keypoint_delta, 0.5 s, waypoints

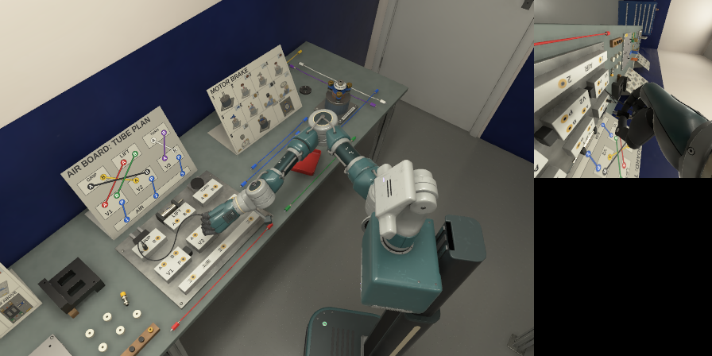R -200 1126 698, -74 57 36, -45 -2 -89, 1, tips 17 35 106, 18 56 109, 6 45 63, -10 43 56, -22 42 51. Base. Camera 2100, 0 79 62, 100 0 0

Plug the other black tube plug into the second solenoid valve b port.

R476552564499499497503500505t502514493i503485490m500500500r499500500l501499501 B500500500
